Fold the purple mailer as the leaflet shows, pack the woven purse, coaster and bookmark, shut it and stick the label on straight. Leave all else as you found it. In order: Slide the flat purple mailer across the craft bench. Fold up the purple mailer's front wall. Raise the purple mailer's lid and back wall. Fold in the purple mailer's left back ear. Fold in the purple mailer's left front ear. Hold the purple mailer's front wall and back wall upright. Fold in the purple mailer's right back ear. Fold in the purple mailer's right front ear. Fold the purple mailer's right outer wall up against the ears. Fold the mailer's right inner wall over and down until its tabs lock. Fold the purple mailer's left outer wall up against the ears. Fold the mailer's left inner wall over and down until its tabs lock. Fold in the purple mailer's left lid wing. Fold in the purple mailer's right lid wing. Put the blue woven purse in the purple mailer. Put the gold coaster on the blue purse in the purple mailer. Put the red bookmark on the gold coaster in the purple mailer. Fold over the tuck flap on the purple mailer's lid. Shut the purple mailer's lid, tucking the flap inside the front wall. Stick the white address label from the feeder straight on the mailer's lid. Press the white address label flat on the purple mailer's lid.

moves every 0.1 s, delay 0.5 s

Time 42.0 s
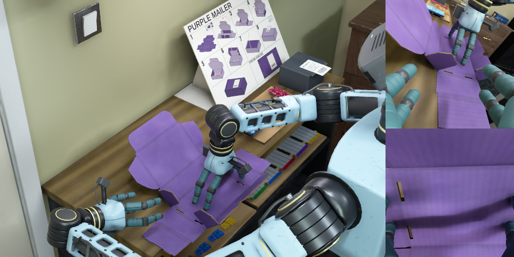C537 R517765534500600500437500422112t518422624i519578623m481579624r481422623e588715560 L470747500572531562570462439080t519548631i519452631m481452631r481548631e494727424

L523509537501502491500
L523506532503504494500t500506500i500494500m500494500r500507500
L518502521504506499500t500510500i500490500m500490500r500510500
L514502509505506502500
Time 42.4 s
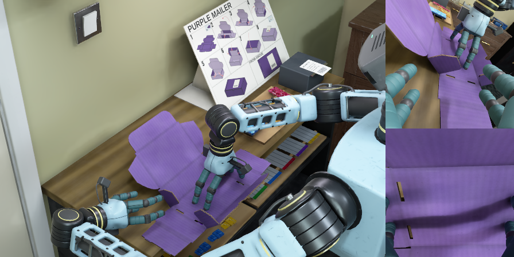C537 R517765534500600500437500422112t518422624i519578623m481579624r481422623e588715561 L472750507573526563567454442080t519548631i519452631m481452631r481548631e495729430

L514501496507507507500
L517501488509508511500t500505500i500494500m500494500r500506500
L519502484510508514500t500516495i500483495m500484495r500517495
L519503482511508515500t500517494i500482494m500483494r500518494
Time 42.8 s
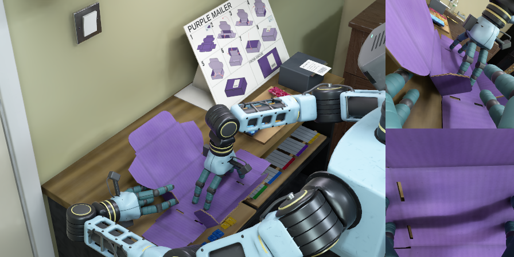C537 R517765534500600500437500422112t518422624i519578623m481579624r481422623e588715560 L479753518577518561560450438089t519553631i519448631m481448631r481552631e497730440

L519505482513508515500i500483493r500514495
L519507482513508515500t500498502i500497500m500500502r500500502
L520510483513507514500t500506496i500490494m500492496r500507496
L521512485512505513500t500520487i500478483m500480487r500520487e510508473
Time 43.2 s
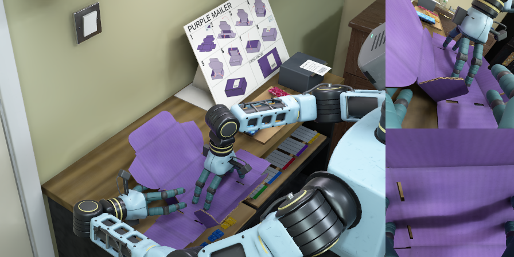C537 R517765534500600500437500422112t518422624i519578623m481579624r481422623e588715560 L484753515580521556559463429108t519563631i519438631m481438631r481562631e499732436

L521512489511502512500t500522485i500475478m500478485r500522485e512508474
L520512494510500511500i500480480
L517510499508495509500i500489487m500493494
L515508504506490506500t500501499i500496495m500499499r500501499
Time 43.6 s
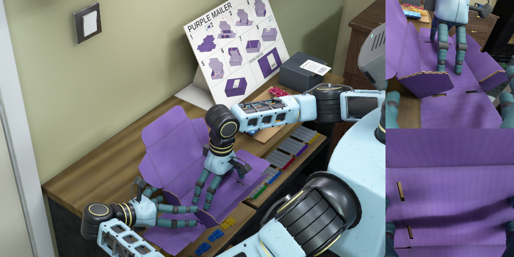C537 R517765534500600500437500422112t518422624i519578623m481579624r481422623e588715560 L491756509581527553558485420112t519572627i519423625m481427628r481573628e502736427

L513505507503485504500i500497496
L512503508502484502500i500498497
L510502508501485501500
L508501507500487500500t500494504i500502502m500506504r500495504
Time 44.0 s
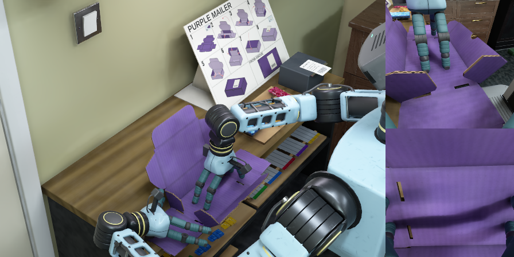C537 R517765534500600500437500422112t518422624i519578623m481579624r481422623e588715560 L497760506576531556559503419112t519592615i519400607m481406614r481594614e507739418

L505501507500490499500i500504504m500510506r500490506
L502500505500493499500t500496503i500505505
L499499504t500498502i500510510m500502502r500498502
L497499502i500507507
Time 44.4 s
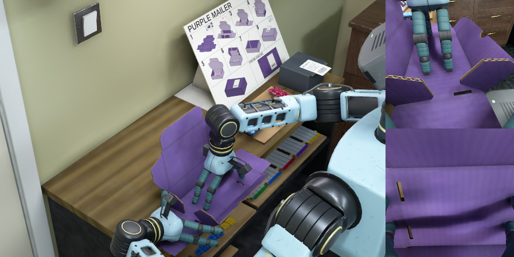C537 R517765534500600500437500422112t518422624i519578623m481579624r481422623e588715560 L500761508564531570572508431112t519592615i519400607m481406614r481593614e514742410

L496498502t500492505i500510508m500503503r500498503
L495498502498500499500i500508506m500504503r500496503
L495497503498500498500
L495497503497500498500
